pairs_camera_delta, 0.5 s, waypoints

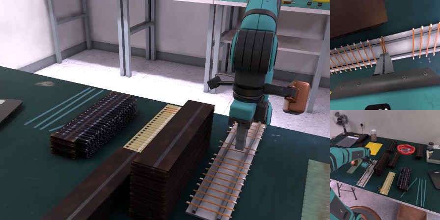R 178 79 780, -1 89 46, 43 -41 81, 2. Camera 470, 1 -88 -47

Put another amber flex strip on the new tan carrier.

position x=-3 y=-60 z=+63 rotation rx=+0.3 ry=+0.1 rz=-0.2 grip=-2
